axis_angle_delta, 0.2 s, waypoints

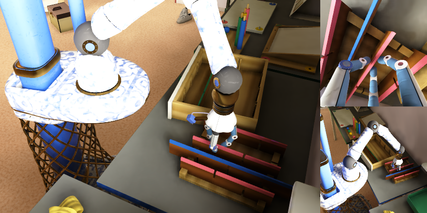R 501 -119 67, 0 0 -100, 24 97 0, 21, tips 0 -17 147, 17 10 146, -16 9 147. Base. Camera 492 -811 791, -19 74 -65, 97 25 0

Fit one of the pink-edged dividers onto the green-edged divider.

position: 0.0 0.0 -0.9; rotation: -0.01 -1.00 -0.03 0.1; gripper: 1.3; thumb: 0.0 0.5 0.0; index: -0.4 -0.2 0.0; middle: 0.4 -0.2 0.0
base: 0.0 0.0 0.0
